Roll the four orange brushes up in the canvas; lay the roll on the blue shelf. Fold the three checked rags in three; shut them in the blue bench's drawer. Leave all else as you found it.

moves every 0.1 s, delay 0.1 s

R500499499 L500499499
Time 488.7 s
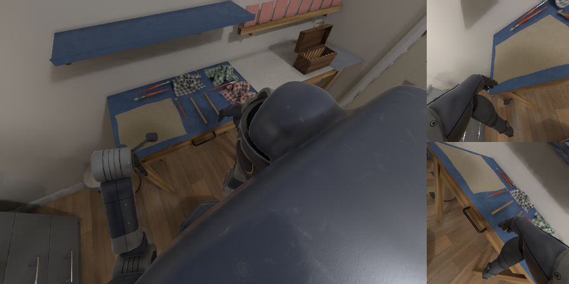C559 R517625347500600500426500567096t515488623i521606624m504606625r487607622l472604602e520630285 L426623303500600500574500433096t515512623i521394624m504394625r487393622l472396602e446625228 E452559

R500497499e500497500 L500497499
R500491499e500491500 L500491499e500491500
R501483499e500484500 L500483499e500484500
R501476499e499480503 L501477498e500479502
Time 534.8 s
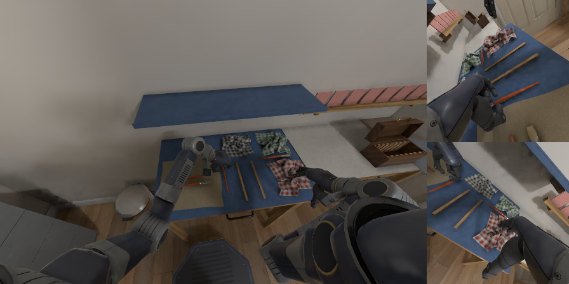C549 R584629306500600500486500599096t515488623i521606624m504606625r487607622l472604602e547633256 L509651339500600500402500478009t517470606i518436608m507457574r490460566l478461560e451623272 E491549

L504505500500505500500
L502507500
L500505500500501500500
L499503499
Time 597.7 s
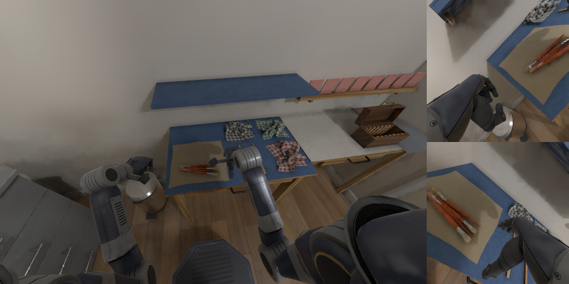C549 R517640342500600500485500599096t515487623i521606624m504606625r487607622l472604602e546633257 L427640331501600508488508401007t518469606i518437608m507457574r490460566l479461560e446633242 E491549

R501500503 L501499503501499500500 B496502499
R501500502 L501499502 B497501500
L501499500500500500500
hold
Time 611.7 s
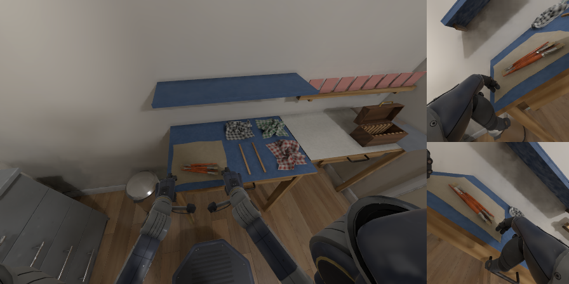C549 R513656326495593537486463592073t515503625i524590625m507591626r490540567l479539560e564623217 L454656319495593537514537408072t515496624i523410625m506410625r490460566l479461560e435623200 E491549

R500506499510501502500 L500506499511500502500e505494488
R500505500510501502500 L500505499510500501500e509494489
R500505500510500501500 L500505500510500501500e514495491
R500505499506499501500 L500505500506500501500e511497495
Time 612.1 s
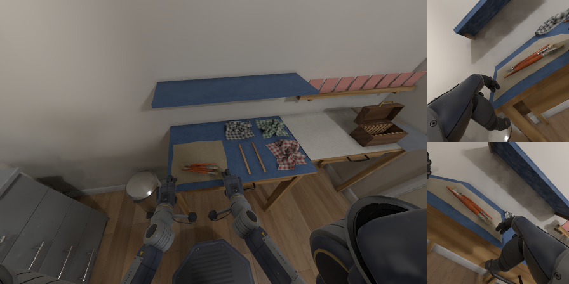C549 R513659326493586551488449585073t515503625i524590625m507591626r490540567l479539560e559619210 L453659319493586551513552415072t515496624i523410625m506410625r490460566l479461560e439620195 E491549

R500504499 L501504500
R501503500 L500503500
R500503501 L499502500
hold
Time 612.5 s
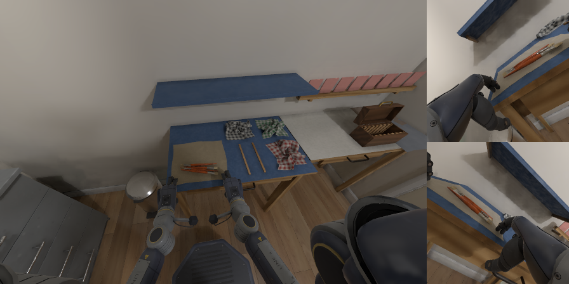C549 R513661326492584554488446583073t515503625i524590625m507591626r490540567l479539560e557619209 L454661319492584554512554417072t515496624i523410625m506410625r490460566l479461560e440620195 E491549

hold
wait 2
R501500499 L500501500
R501501499
hold
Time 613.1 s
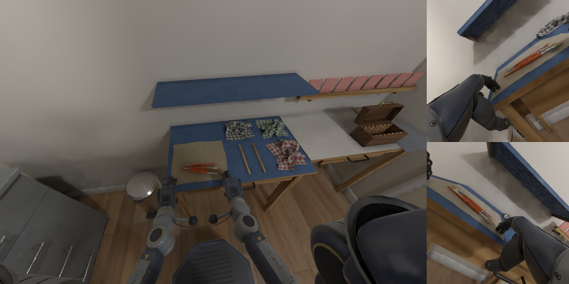C549 R513661326492584554488446583073t515503625i524590625m507591626r490540567l479539560e557619209 L454661319492584554512554417072t515496624i523410625m506410625r490460566l479461560e440620195 E491549

R500500500 L501500499
hold
hold
hold
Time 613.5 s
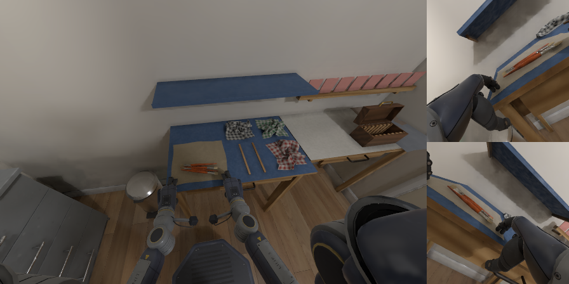C549 R513661326492584554488446583073t515503625i524590625m507591626r490540567l479539560e557619209 L454661319492584554512554417072t515496624i523410625m506410625r490460566l479461560e440620195 E491549

L500500500
L499500500
L499500500
L500500500
hold
hold
R500501500 L500501500
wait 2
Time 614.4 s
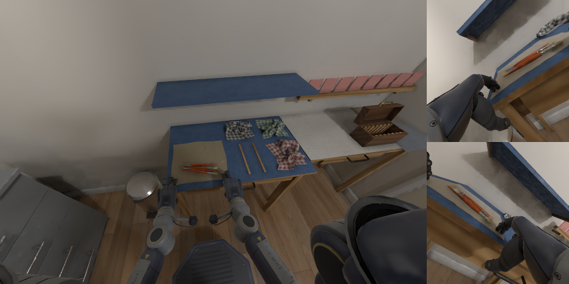C549 R513661326492584554488446583073t515503625i524590625m507591626r490540567l479539560e557619209 L453661319492584554512555417072t515496624i523410625m506410625r490460566l479461560e440620195 E491549

R500501499m500499500
hold
L500501500
R500502500m499499500 L500502500i501500500
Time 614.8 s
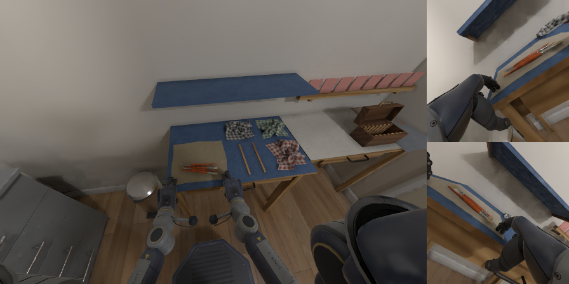C549 R513661326492584554488446583073t515503625i524591625m507591626r490540567l479539560e557619209 L453661319492584554512555417072t515496624i523410625m506410625r490460566l479461560e440620195 E491549

Ri500499500
Lm500501501
Rm500498500 Li500501500
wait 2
R500501499i500498500 L501502499
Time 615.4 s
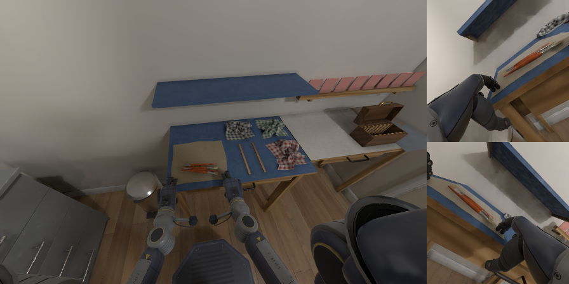C549 R513662327492584554488445583073t515503625i524591625m506591625r490540567l479539560e557619209 L453662320492584554512555417072t515496624i524409625m507409626r490460566l479461560e441621195 E491549

L501502498m500502500
R501502497m500497500 L501502497i500501500
R501502496 L501502496m500503500
R501501495 L501501494m499504500
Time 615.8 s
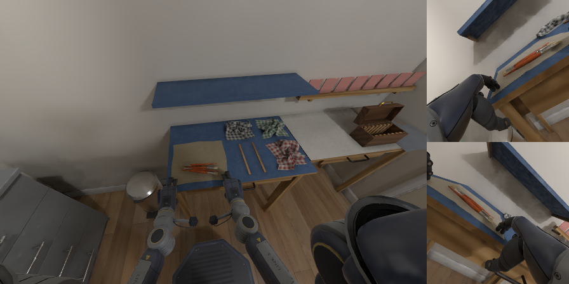C549 R513662326492584554488445583073t515503625i524591625m506591625r490540567l479539560e557619208 L454662318492584554512555417073t515496624i524409625m507408626r490460566l479461560e441620194 E491549

R501501494 L501501493i500502500
R501502493 L501502493
R501502493 L501502493m500504499
R501501493 L501502493m500505500
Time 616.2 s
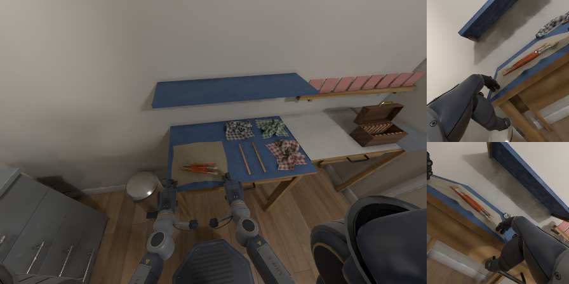C549 R514662323492584554488445583073t515503625i524591625m506591625r490540567l479539560e558618207 L454662316492584554512555417072t515496624i524409625m506408625r490460566l479461560e440619193 E491549

R502501493 L501502493
R502501493 L501502493
R501501494m500497500 L501502493i500502501
R501502494 L501502492
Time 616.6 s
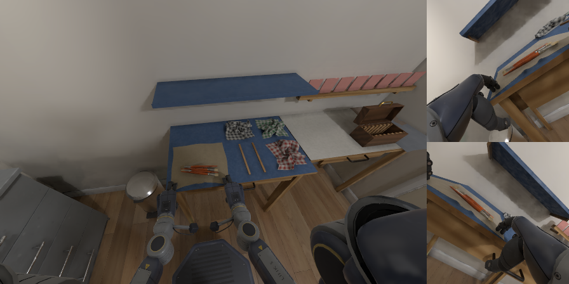C549 R514661321492584554488445583073t515503625i524590625m506591625r490540567l479539560e559616205 L454662313492584554512555417072t515496624i524409625m506409625r490460566l479461560e440617190 E491549

R501502493 L501502492
R501501493m500496500 L501502493m500505500
R501501493 L501502493
R502502493 L501502493
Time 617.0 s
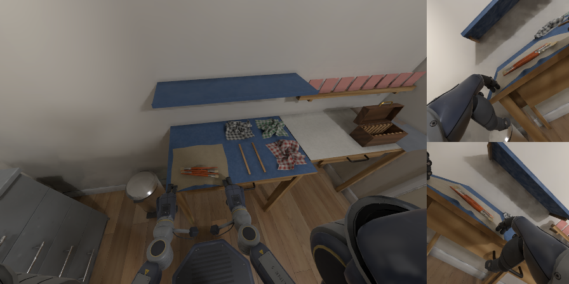C549 R514661318492584554488445583072t515503625i524590625m506590625r490540567l479539560e561614203 L455661310492583554512555417072t515496624i524410626m506410625r490460566l479461560e439615188 E491549

R502502493 L501502493
R501502494 L502502493
R501502494 L502502493
R501502494 L501502493i499502499
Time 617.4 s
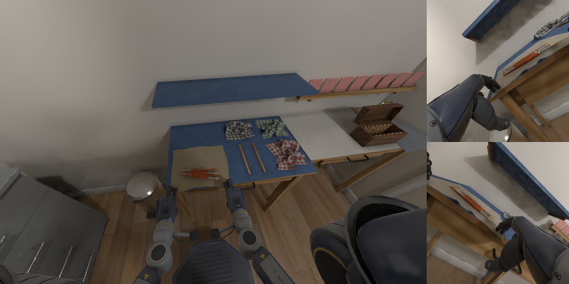C549 R515661315492584554488445583073t515503625i524590625m506590625r490540567l479539560e563613202 L455661308492584554512555417072t515496624i524410626m506410625r490460566l479461560e438614187 E491549

R501502495 L500502495
R501502497 L500502497
Ri501498501 L500502497i500501500
R501501499 Lm501504499
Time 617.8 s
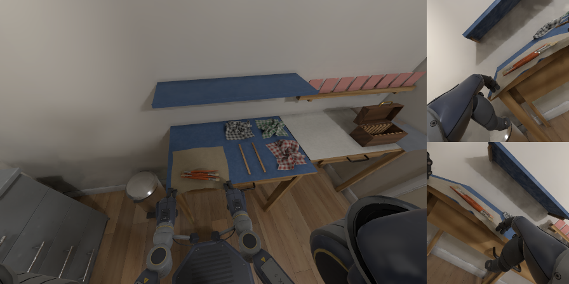C549 R515662314492584554488445583072t515503625i524590626m506591625r490540567l479539560e564612202 L455661306492584554512555417071t515496624i523411625m506410625r490460566l479461560e437613186 E491549

hold
Ri500499500 Li501500500
Lm500503500
Ri499500500 Li500500501
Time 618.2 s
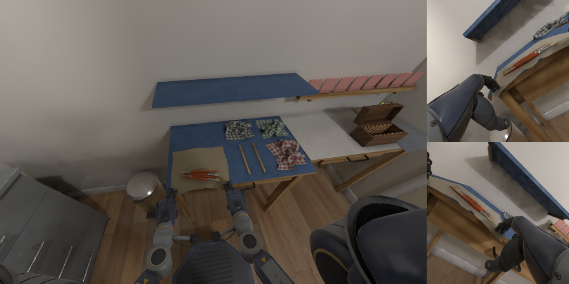C549 R515661314492584554488445583072t515503625i524589626m506590625r490540567l479539560e564612202 L455661306492584554512555417071t515496624i524410625m507410625r490460566l479461560e437612186 E491549

Ri499501500
Rt500503500i499498499m500494500 Lt500494500i500506500m499506500
R501502501501501500500t500511500i500491499m500487500 L500502500501500500500t500487501i500511500m499513501
R501502501503501500500t500511500i500490500m500488500 L500502501503500501500t500487501i500511500
R500502502506500501500t500511500i500488500m500502500 L499503501506500501500t500489500i500512500m500499500
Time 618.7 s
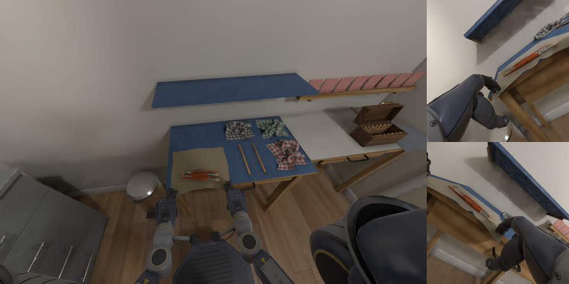C549 R515662314492582556488443582055t515511625i524581625m506580625r490540567l479539560e566612203 L455661307491582557512558419054t515486625i524418626m506415626r490460566l479461560e435613186 E491549

R500500504510500501500t500510500i500495500 L499504502508500501500t500501500i500501500m500502500
R499499504512500501500t500503500i500495500 L499502503510500502500t500495499i499505500m500506499r500500498l500500498
R499499505512500502500t500503500i500497500 L499501504512500502500t500497500i500499500m500509500r500500499l501500500
R499500505512500502500t500500499i500499500m500498500 L499500504512500502500i500499500m500507500r500500501
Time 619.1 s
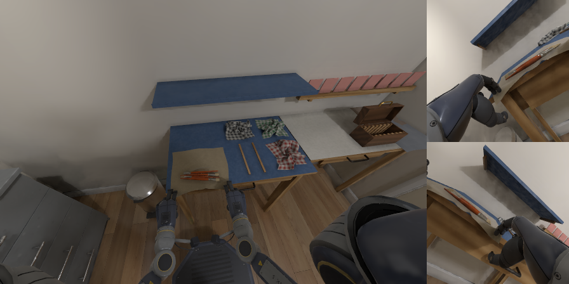C549 R515661316490572569489430571048t515518625i523574625m507589625r490540567l479539560e575615211 L455661308490572569510570429044t515480624i524422626m506421625r490460565l479461559e427615191 E491549

R499499505512500502500t500508498i500497499m500493499r500500498l500500498 L499499504512500502500t500498500m500505500r500500501l500500501
R499500504512500502500t500502500i500499500m500493500r499500500l500500499 L500499504512500502500t500500499i500501500m500501500
R499500504512500502500m500488500 L500499503512500502500t500492498i500506499m500504499r500500498l500500499
R499500504512500501500m500498500l500500501 L500499504512500502500t499500500i500504500m500503500r500499500l501500500
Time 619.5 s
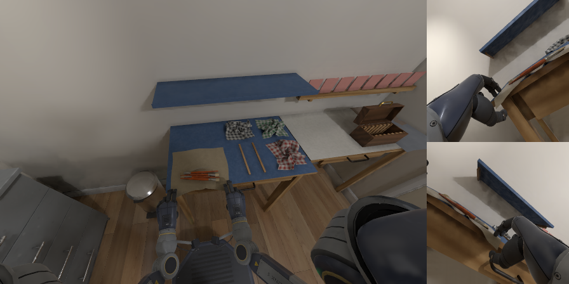C549 R514661318488559580491419558040t515522624i523572625m507582625r490540566l479539559e577618216 L455660310488559580508581442041t515479624i524421626m506425625r490460566l478461560e424617195 E491549

R499500504512501501500t500508498i500495499m500498499r500501498l500500499 L499500504512500501500t500501501i500505500r500500501
R499500504511500502500t499500500i500499500m500497500r501500500l501500500 L499500504512500501500t500499500i500502500m500501500r500500501
R499500504510500502500t500498500i500501500 L500499503511500502500t501490498i499505499m500505499r500500498l500500498
R499500502508500501500t500496501m500496501r500500501 L500499502508500502500t500501500i500502500m500499500r500500499l499500500
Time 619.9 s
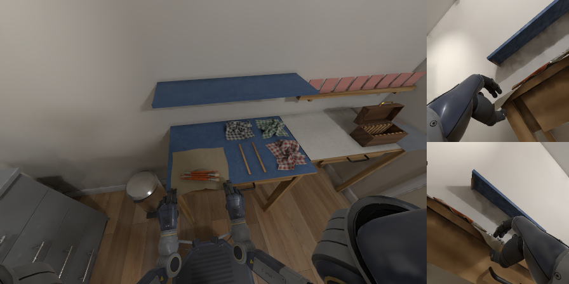C549 R513660321487542590494409541035t515523624i524571625m507576625r490540566l479539559e575622224 L454659312487541590506591459031t515474624i524427625m506429625r490460566l479461559e423622203 E491549

R500500501505500501500m500497500l500500501 L499500501504500501500m500499500r500500501
Lr500500501l500500501
R500500500 L500500500501500500500
hold
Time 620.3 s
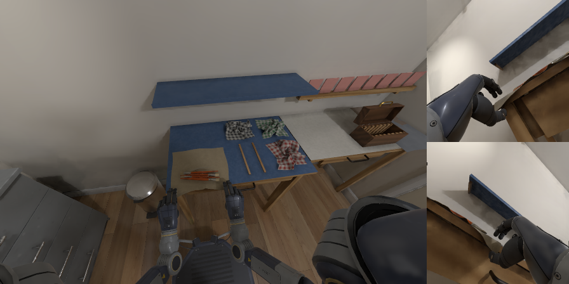C549 R513660321486538592495407537036t515521624i524572625m507573625r490540566l479539560e574623226 L454659313487537592505593463035t515478624i524428625m506428625r490460566l478461560e424622204 E491549

hold
R495500500
R489499500
R487499500
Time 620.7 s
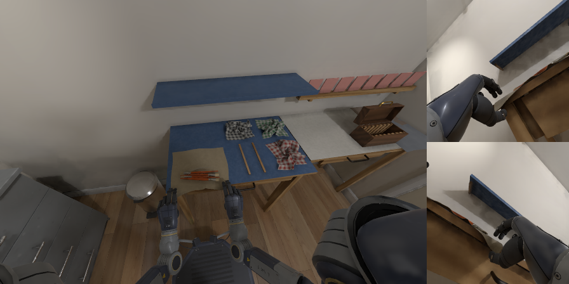C549 R511660321486538592495407537036t515521624i524572625m507573625r490540566l479539560e573624226 L454659313487537592505593463035t515478624i524428625m506428625r490460566l479461560e424623204 E491549

R487499500e492504502
R488500499
R489499499
R493498500
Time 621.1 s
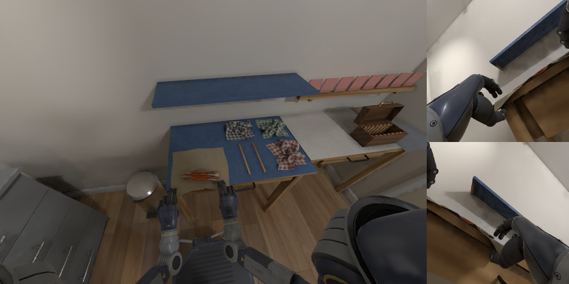C549 R505659321486538592495407537036t515521624i524572625m507573625r490540566l479539560e570626228 L454659313487537592505593463035t515478624i524428625m506428625r490460566l479461560e424623204 E491549

R498498500
R499497500
R500496500
R500496500
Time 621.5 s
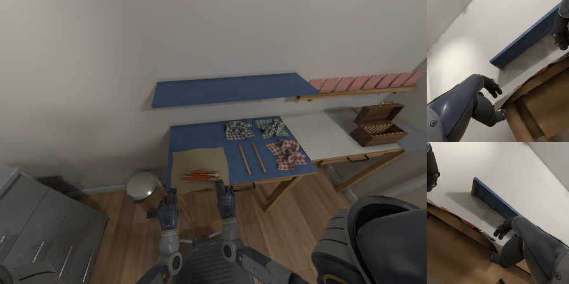C549 R505658322486538592495407537036t515521624i524572625m507573625r490540566l479539560e570626228 L454659313487537592505593463035t515478624i524428625m506428625r490460566l479461560e424622204 E491549

R500496500
R500497501 L502499501
R500497501 L503499502
R502497500 L503499503
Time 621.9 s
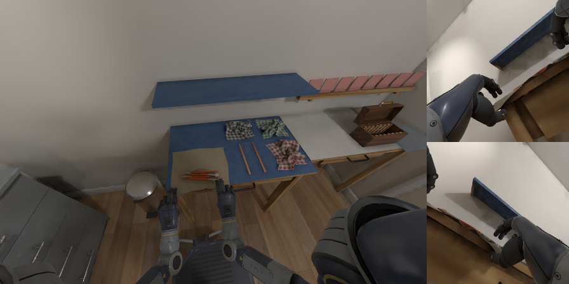C549 R505657322486538592495407537036t515521624i524572625m507573625r490540566l479539560e571625228 L455659313487537592505593463035t515478624i524428625m506428625r490460566l479461560e424623205 E491549

R505499500 L503500503
R506499501 L503500502e505502500
R506499501 L503499502
R507499500 L502497501
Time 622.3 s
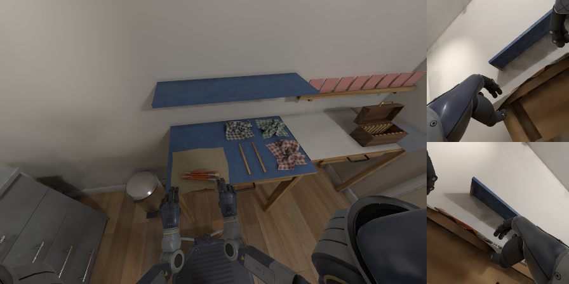C549 R507656322486538592495407537036t515521624i524572625m507573625r490540566l479539560e572625226 L456659315487537592505593463035t515478624i524428625m506428625r490460566l479461560e425623205 E491549

R507499500 L501497500
R506499500 L500497499
R505499501 L500496500
R506499501 L500496500
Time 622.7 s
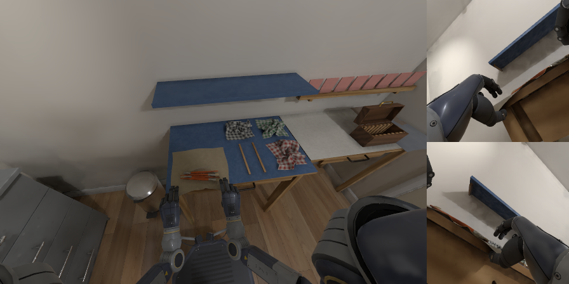C549 R509656323486538592495407537036t515521624i524572625m507573625r490540566l479539560e573624226 L456658315487537592505593463035t515478624i524428625m506428625r490460566l479461560e425623205 E491549

R506499500 L499497499
R506499500 L498498499
R506500500 L498498500
R504500500 L498498499
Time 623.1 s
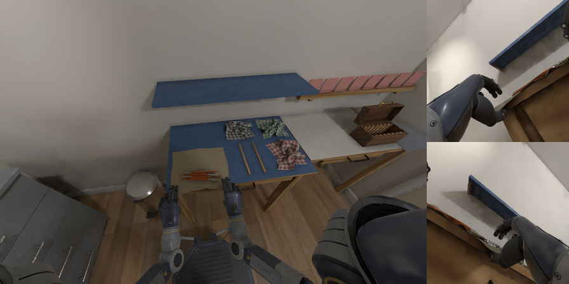C549 R512656323486538592495407537036t515521624i524572625m507573625r490540566l479539560e574623225 L456657315487537592505593463035t515478624i524428625m506428625r490460566l479461560e425623204 E491549

L497498499
L497498499
L497499499
hold
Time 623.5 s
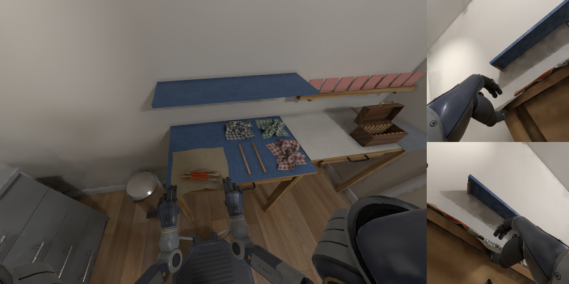C549 R513656323486538592495407537036t515521624i524572625m507573625r490540566l479539560e574623224 L454656314487537592505593463035t515478624i524428625m506428625r490460566l479461560e424622203 E491549

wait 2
Rt500505500i500496500m500495500 L500500499t500495500i500505500m500504500
R500501499 L500501498
R500501498t500505500i500496500m500495500 Lt500495500i500505500m500504500
R500501498t500504500i500496500m500495500 L501501498t500496500i500505500m500504500
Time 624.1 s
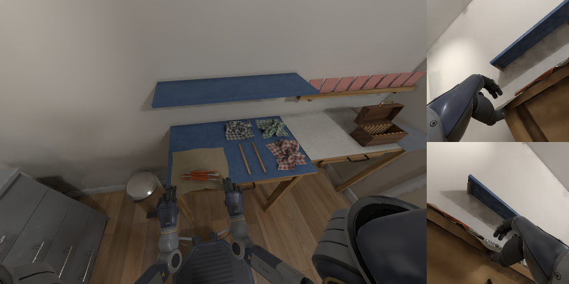C549 R513656323486538592495407537028t515526624i524569625m507569625r490540566l479539560e574623225 L454656314487537592505593463027t515474624i524432625m506432625r490460566l479461560e424622203 E491549

R501501498t500504500i500496500m500495500 L501501498t500496500i500505500m500504500
R501501498t500504500i500496500m500495500 Lt500496500i500505500m500504500
Rt500504500i500495500m500495500 L500500499t500496500i500505500m500504500
Rt500504500i500495500m500495500 Lt500496500i500505500m500504500
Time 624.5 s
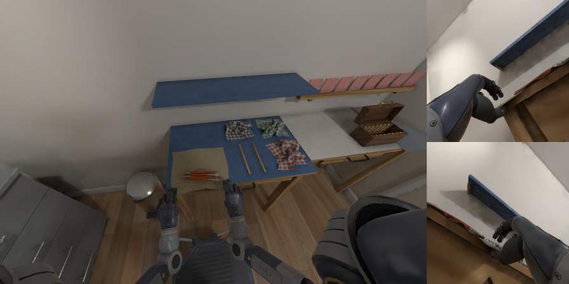C549 R513656322486538592495407537018t515530624i524564625m507563625r490540566l479539560e574623224 L454657314487537592505593463017t515469624i524438626m506436625r490460566l479461560e424622203 E491549

Rt500504500i500495500m500495500 Lt500496500i500506500m500504500
Rt500504500i500495500m500495500 Lt500496500i500506500m500504500
Rt500504500i500495500m500495500 Lt500496500i500506500m500504500
Rt500505500i500495500m500495500 Lt500496500i500506499m500504500
